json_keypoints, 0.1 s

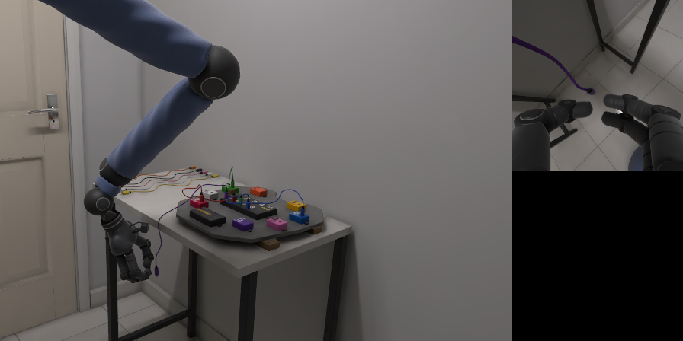R 528 -329 671, 36 -32 -88, -91 -34 -25, 14, tips 0 -19 158, 15 18 160, -15 17 160. Base. Camera -452 -1097 1335, 88 39 -27, 42 -90 6
{"arm": {"points": [484.3, -290.3, 775.9, 543.4, -322.9, 675.2, 512.3, -334.6, 666.5], "thumb": [0.0, -19.2, 158.4], "index": [15.2, 17.8, 160.0], "middle": [-15.2, 17.5, 160.2]}, "base": [0.0, 0.0, 0.000]}

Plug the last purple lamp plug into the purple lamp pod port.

{"arm": {"points": [496.4, -296.1, 770.9, 556.8, -325.5, 670.0, 525.5, -337.0, 660.6], "thumb": [0.0, -19.2, 158.5], "index": [15.2, 18.3, 159.7], "middle": [-15.2, 17.0, 160.5]}}
